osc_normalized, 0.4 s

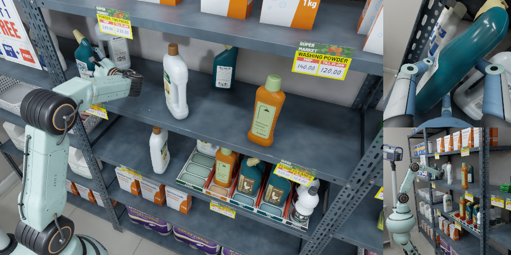R 544 230 501, 22 98 1, 97 -22 6, 65, tips 0 -34 151, 35 25 145, -39 20 145. Base. Camera -179 -553 1071, 66 30 -69, 41 -91 0

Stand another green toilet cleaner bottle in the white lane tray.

[-0.011, -0.068, 0.000, -0.002, -0.002, -0.222, 0.30, 0.000, 0.000, 0.000, 0.000, 0.000, 0.000, 0.000, 0.000, 0.000, 0.000, 0.000, 0.000]
